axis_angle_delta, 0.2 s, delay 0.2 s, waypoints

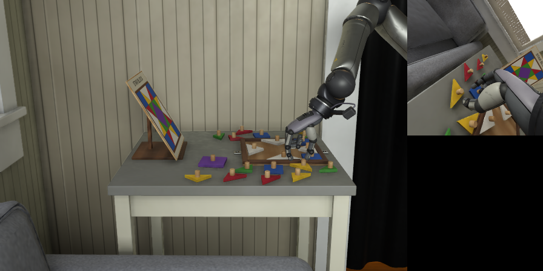R 433 29 54, 0 0 -100, 95 30 0, 16, tips 13 20 104, 13 59 106, 5 36 62, -9 34 55. Base. Camera 363 1117 406, 27 -93 -27, -96 -27 -2

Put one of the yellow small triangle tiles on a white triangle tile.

position: -0.1 1.0 -1.4; rotation: 0.02 -0.06 -1.00 3.5; gripper: 1.5; thumb: -0.1 0.0 0.0; index: 0.0 0.0 0.0; middle: 0.0 0.0 -0.1; ring: 0.0 0.0 0.0
base: 0.0 0.0 0.0
